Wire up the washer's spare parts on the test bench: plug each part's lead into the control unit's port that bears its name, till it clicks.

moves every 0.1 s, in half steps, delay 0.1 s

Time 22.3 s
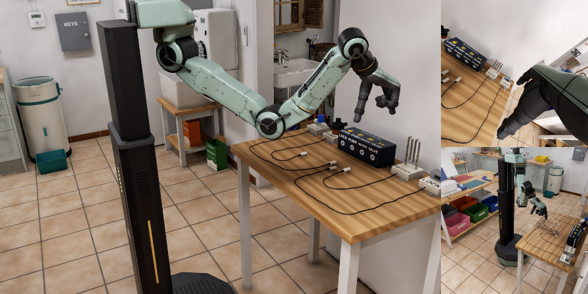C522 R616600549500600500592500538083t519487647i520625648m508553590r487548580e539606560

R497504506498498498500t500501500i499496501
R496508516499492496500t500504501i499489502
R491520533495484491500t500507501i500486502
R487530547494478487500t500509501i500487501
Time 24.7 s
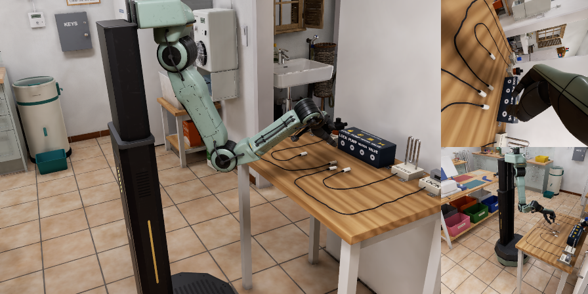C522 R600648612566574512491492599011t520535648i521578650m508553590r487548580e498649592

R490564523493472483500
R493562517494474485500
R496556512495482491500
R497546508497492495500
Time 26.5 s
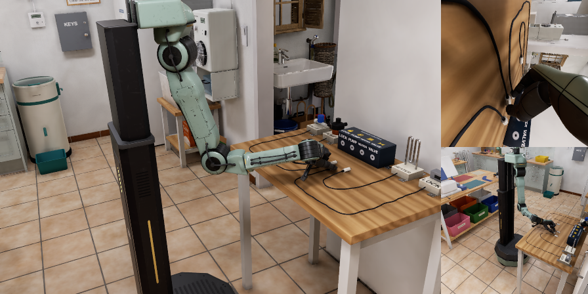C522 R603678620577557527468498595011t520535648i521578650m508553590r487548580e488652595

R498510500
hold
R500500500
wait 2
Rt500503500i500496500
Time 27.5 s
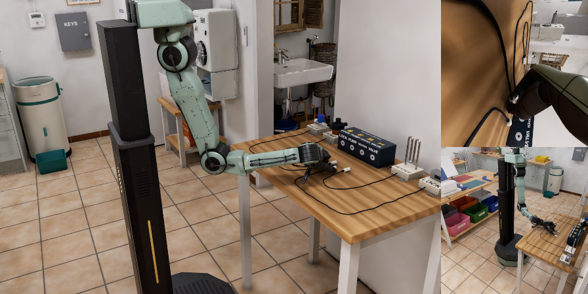C522 R603680620577557527468498595005t519539648i521574650m508553590r487548580e488652595

Rt500501500i500496499
Rt501508498i501491497m500500497r500500497
Rt502515495i503485494m500499496r500500496
Rt502511496i502490496
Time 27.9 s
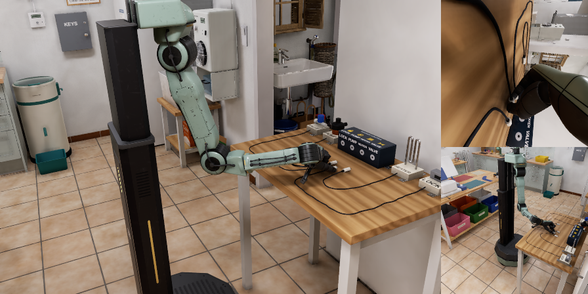C522 R603680620577557527468498595003t519540649i521571650m508553588r487549578e488652595

Rt501508498i501493498m500500496r500500496
Rm500500496
Rm500500496r500500497
R500494500m500500496r500501497
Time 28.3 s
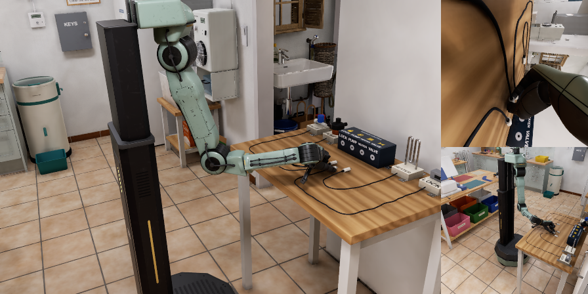C522 R603680620577557527468498595003t520540648i521571650m508552583r487549574e488652595

R500486502
R504468515500498500500m500500496r500501497
R509450536500496500500
R515454561500496500500m500500497r500501497
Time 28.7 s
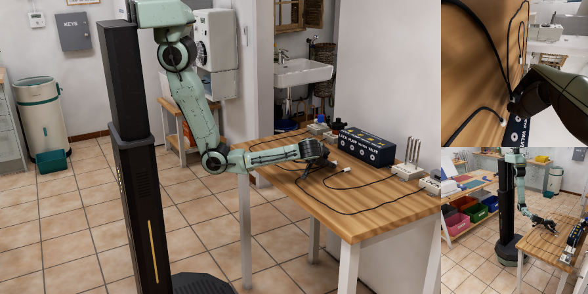C522 R603675622577557528467498594003t520540648i521571650m508552579r487550570e489652595

R519478586500494500500
R521494600500492500500m500501498r500501498
R521502602500492500500t501510497i502490497m500502499r500501499
R524504595502492500500t501512496i502488496
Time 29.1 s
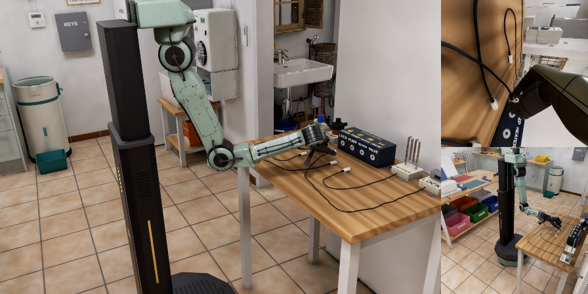C522 R607670642575558531463498593003t520540648i521571650m508553576r487551568e494651599

R531506586502492498500t501514495i502486495
R536506568500494498500t502515495i503484494
R536506546t502517494i503483493
R528504527t502519494i503482493
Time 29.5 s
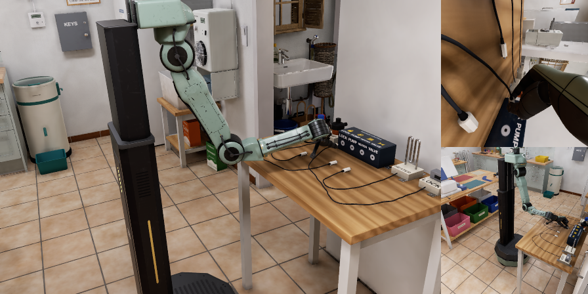C522 R615671659574558535459499591003t519540648i522570650m508554576r487551567e502647605

R515502510
R506502503t502515495i502486495m500500499
R502500500t502509497i501492497
Rt502507498i501494498
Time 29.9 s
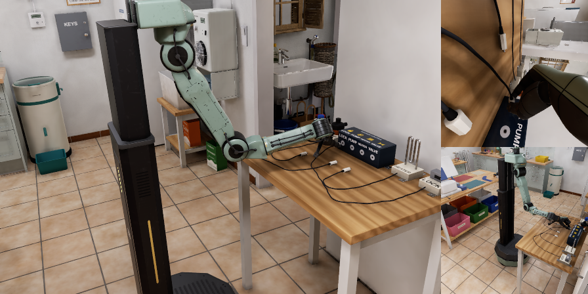C522 R618672662574557535458498591003t519541648i522570650m508554576r487551567e506646606

hold
hold
R506500503500500502500t501508498
R513502506
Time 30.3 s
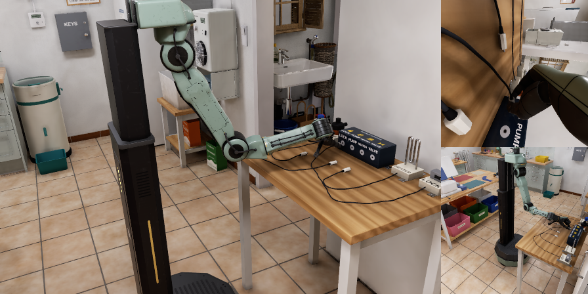C522 R618672662574557535458498591003t520540648i522571650m508554575r487551567e506645606

R515500506
R513500506500498502500
hold
hold
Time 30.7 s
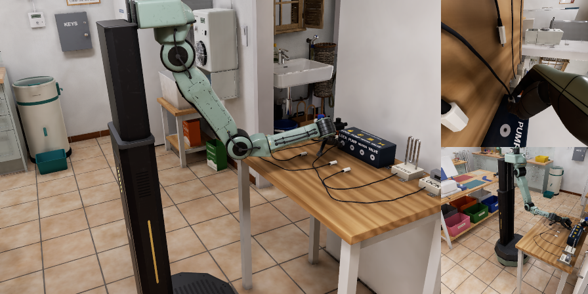C522 R621672663573559536458498591003t520540648i522571650m508554575r487551567e510644607

R502500500t500510497i501491497
Rt500508498i501493498
R502500500498500500500t501511497i502490497m500499501
R508498503497500504500t502519494i503482494m500499502r500500501
R512496504497498510500t503529488i505472488
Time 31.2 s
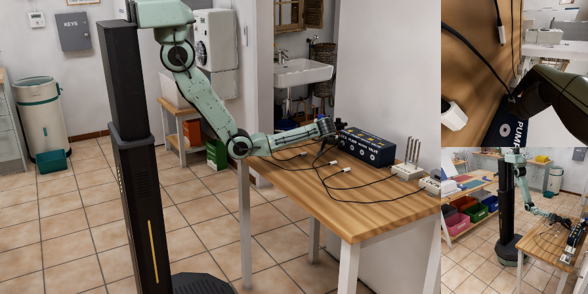C522 R621672663573559535458498591003t520540648i522571650m508554575r487551567e510643607

R514496504497496508500t504534485i506467484
R516498504498496502500t504537482i507464481m500501499
R517498505500496500500t504538481i508462480r500500499
R519498505500496500500
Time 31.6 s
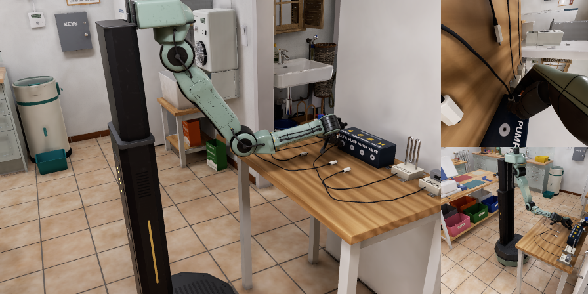C522 R622672664569563536455498589001t521542648i522571649m508554577r487551568e515641608

R517502507
R516500504500498498500
R516500504
hold
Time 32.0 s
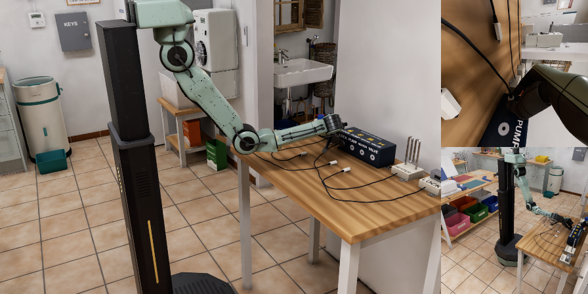C522 R623672664568563538453498588001t522543647i521571650m508554576r487551567e517639608

R516500504
hold
R514500504
R508500503500506498500
R500502502500510498500
R496502499500510498500
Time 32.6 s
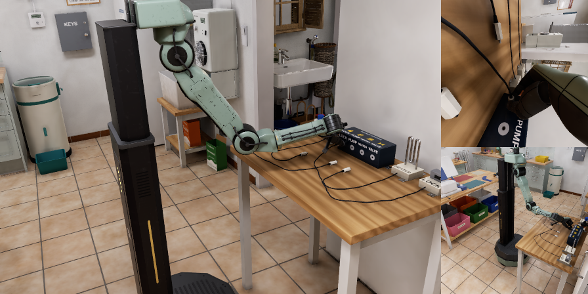C522 R623672664568563537454498589001t522543647i521571650m508554576r487551567e516640608

R494500499500508500500
Rt504535484i507463481
R496500497500502500500t505536483
Rt505537482i508461479
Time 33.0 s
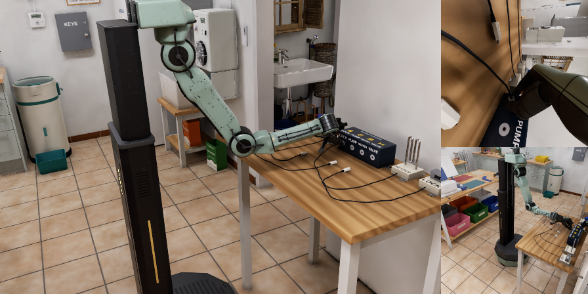C522 R623672664571563533459498591001t520543647i521571650m508554576r487551567e513642608

hold
R500498500
hold
hold
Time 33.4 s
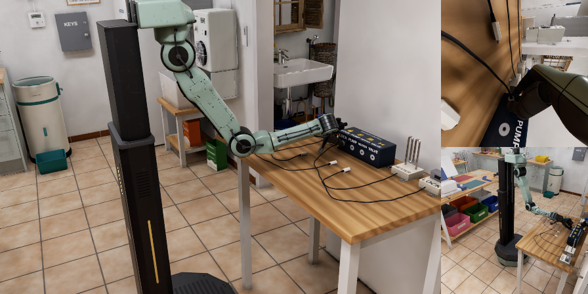C522 R623672664571563533459498591001t520543647i522571650m508554576r487551567e513642608

hold
R498500498t505533486i507466484
Rt502514495i503485495
R496500497t500499500i501500500
R496502497i500501500
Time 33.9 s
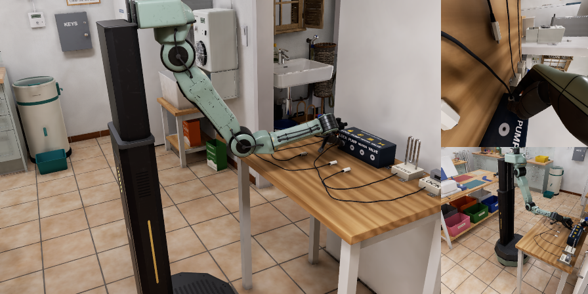C522 R623672664571563533459498591001t520542648i521571650m508554576r487551567e513642608

R496502497
Rt500500499i499500499
Rt501498499i500501499
Rt500494500i499504500m500500502r500499502
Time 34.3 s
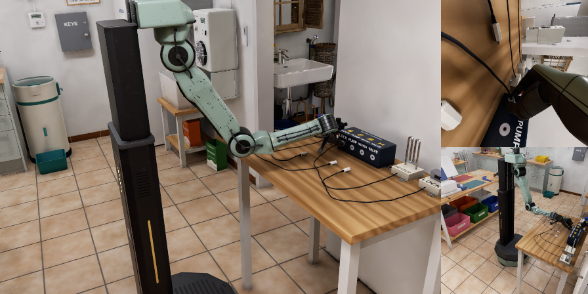C522 R622672664571563533459498591005t520540648i521574650m508554576r487551567e512642608

Rt500494501i499505500m500498505r500499506
Rt499496501m500498509r500497508
R500498500t500499501i500501500m500499505r500498508
R500490500r500499506
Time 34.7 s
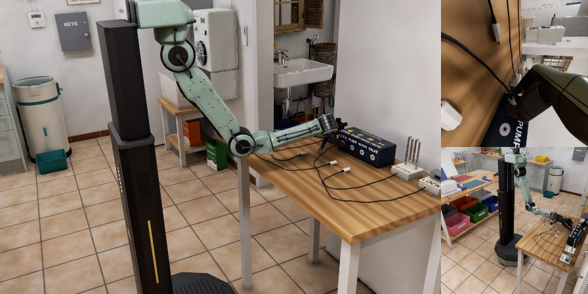C522 R622672664571563533459498591012t520534648i520578650m508552581r487550573e512642608

R499480496m500500503r500500504
R494468473m500500503
R488458446
R484466421500498502500m499500503
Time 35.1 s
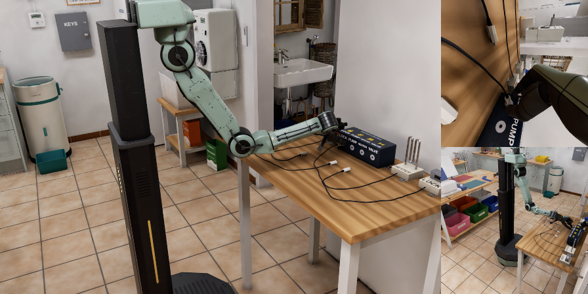C522 R622667661571563532459498591012t520535648i521578650m508552585r487548579e512642607

R480486404498498502500
R479498396498498502500m500500503
R479502396497498504500
R479508396497498504500
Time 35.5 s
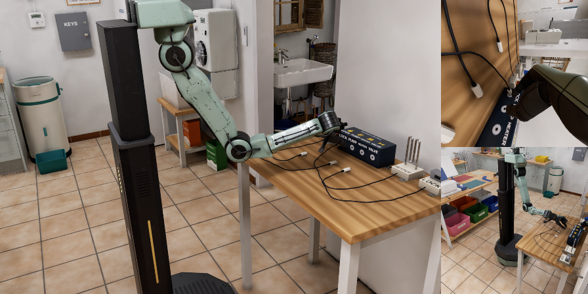C522 R617663641570563533458499591011t520535648i521578650m508552588r487548579e510644599

R479514398497498504500
R481516410498498502500
R485516427498498502500
R491512452
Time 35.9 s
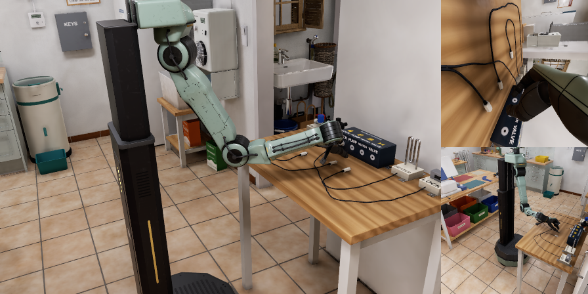C522 R612665619569565533457500590011t520535648i521578650m508552589r487548579e508644591

R495506477
R499504492
R500502498
hold
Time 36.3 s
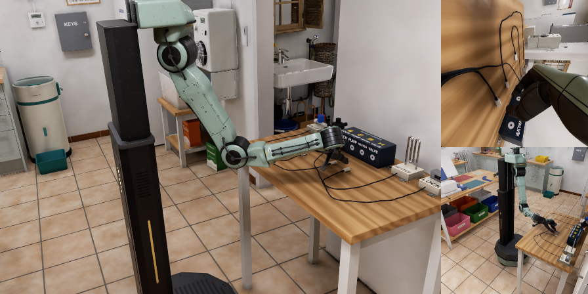C522 R611667612568566533456500590011t520535648i521578650m508552589r487548579e508644589

hold
hold
R506508503503500496500
R513520506505500495500
R519538509507500491500
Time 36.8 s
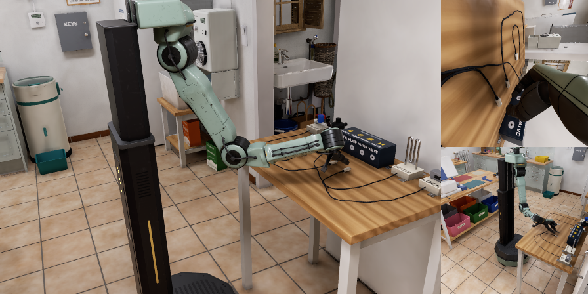C522 R612669613569564534456500590011t520535648i521578650m508552589r487548579e508644589

R519548511510500487500
R511546508505500491500
R504534503
R500520500
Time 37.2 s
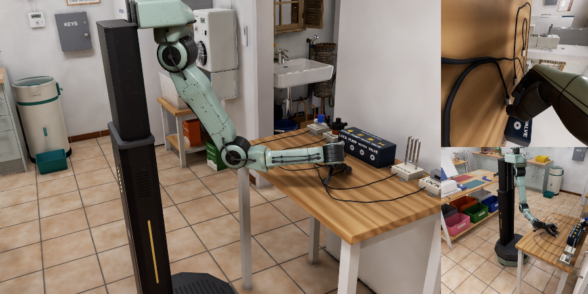C522 R616678615573558537456498590011t520535648i521578650m508552589r487548579e507644589

R500508500
R500502500
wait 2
Rt500501500
Rt500504500i500496500
hold
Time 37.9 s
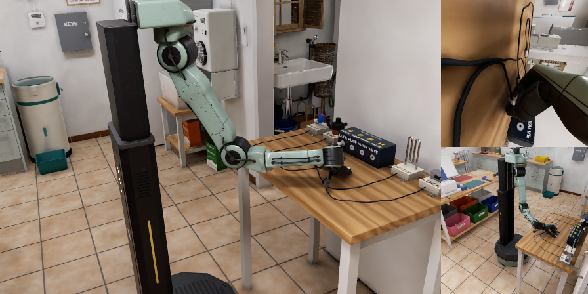C522 R616680615573558537456498590011t520535648i521578650m508552589r487548579e507644589

Rt499504500i500496500
Rt500503500i501496500
Rt500503500i501496500
Rt500504500i500496500
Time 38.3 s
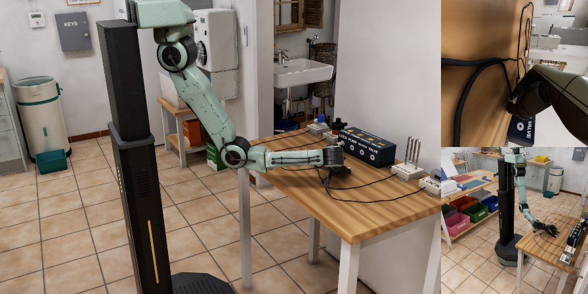C522 R616680615573558537456498590005t519539648i521574650m508552589r487548579e507644589

Rt500503499i500497499
Rt501510496i501490496m500500497r500500498
Rt502517494i503483493m500500496r500500496
Rt502519493i503482493
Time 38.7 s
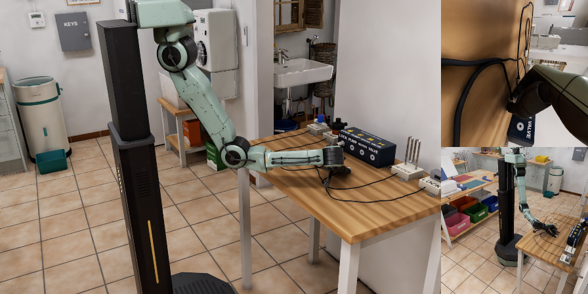C522 R616680615573558537456498590003t519540648i521572650m508552589r487548579e507644589

R500500500t502518494m500500496r500500496
Ri503483494m500500496r500500497
Rm500500496r500500497
R500498500m500500496r500501497
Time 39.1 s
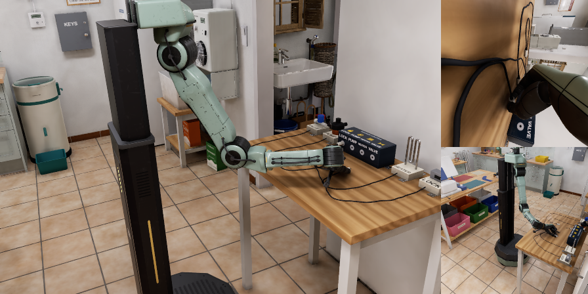C522 R616680615573558537456498590001t519541648i521571649m508553583r487549574e507644589

R500492500
R502482502m500500496r500501497
R506462513502502500500
R514450528m500501497r500501497
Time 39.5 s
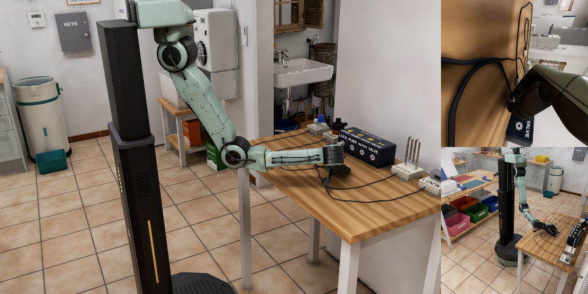C522 R616678615573558537456498590001t519541648i522571649m508553579r487550571e507644589

R523464548500502498500
R533486564
R539500565500502500500r500501499
R542506555
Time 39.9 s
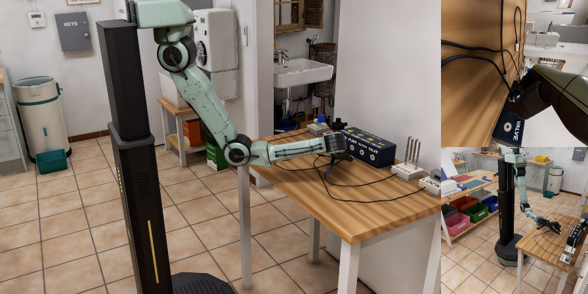C522 R621670625574557536458498591002t519541648i522571649m509554576r487551568e510643593

R539506538
R531504523
R519502511
R508500503
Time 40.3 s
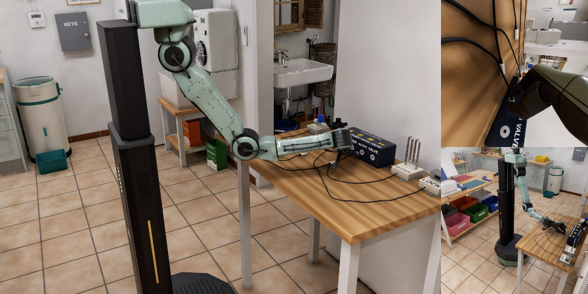C522 R629672634574557535458498591002t519541648i522571649m509554576r487551567e517639596

R502500500
hold
hold
R506502503500502500500
R511502506500504502500
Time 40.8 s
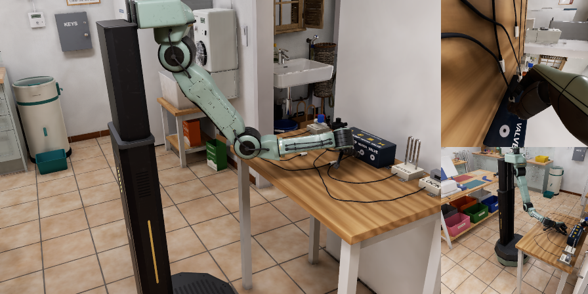C522 R630672634574557535458498591002t519541648i522571649m509554576r487551567e518638596

R515502506
R513500506
R508498503
R504498501
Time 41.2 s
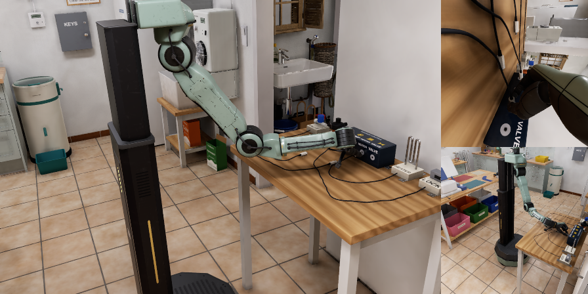C522 R633672636574558534460497591002t519541648i522571649m509554576r487551567e521637596

hold
hold
R508500501498498502500t505528489i505473488r500500501
R514498504t506538482i507464481
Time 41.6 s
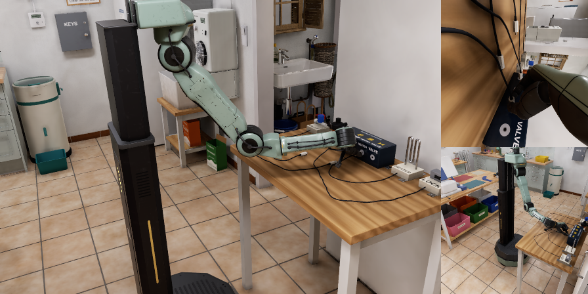C522 R633672636574558534460497591002t519541648i522571649m509554576r487551567e521637596

R516498504500498502500t507539482i508463481
R517498505500496500500
R519500505500496500500r500500499
R521500505500496500500t505538481
